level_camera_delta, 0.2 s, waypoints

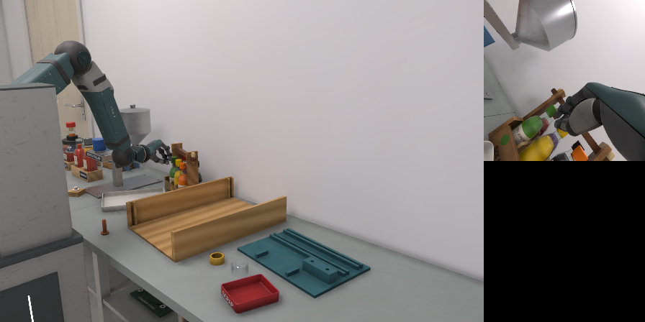R -291 410 1529, 46 70 55, 22 -69 69, 0, tips 15 39 124, 24 53 126, 7 53 125. Base. Camera 555, 0 26 97, 100 0 0

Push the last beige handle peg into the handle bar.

R485467492496498503554t500470501i500530500m500528501
